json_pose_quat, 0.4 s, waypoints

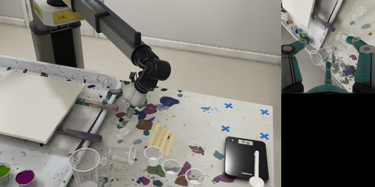R 921 -94 255, -34 -44 -83, 64 54 -55, 106, tips 0 -61 147, 52 31 147, -52 31 147. Camera 1823 -508 1105, -69 39 -61, 49 87 1
{"arm": {"position": [0.921, -0.094, 0.255], "rotation": [0.069, -0.388, -0.875, 0.282], "gripper": 0.106, "thumb": [0.000, -0.061, 0.147], "index": [0.052, 0.031, 0.147], "middle": [-0.052, 0.031, 0.147]}}

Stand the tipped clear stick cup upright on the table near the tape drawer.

{"arm": {"position": [0.921, -0.095, 0.151], "rotation": [0.071, -0.387, -0.872, 0.291], "index": [0.053, 0.031, 0.147]}}
